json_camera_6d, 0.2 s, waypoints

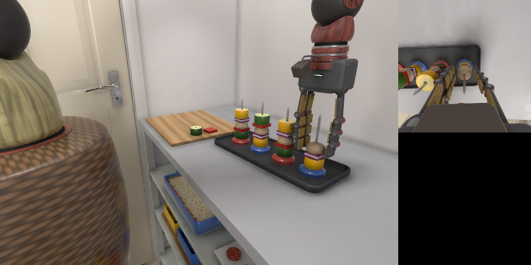R 261 24 505, 4 94 34, 54 26 -80, 51. Camera 279, -3 -94 -33
{"arm": {"position": [0.261, 0.024, 0.505], "rotation": [0.840, -0.214, 0.499, 0.542, 0.262, -0.799], "gripper": 0.051}}

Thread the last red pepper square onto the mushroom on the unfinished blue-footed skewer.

{"arm": {"position": [0.261, -0.003, 0.495], "rotation": [0.840, -0.215, 0.499, 0.542, 0.262, -0.799], "gripper": 0.051}}
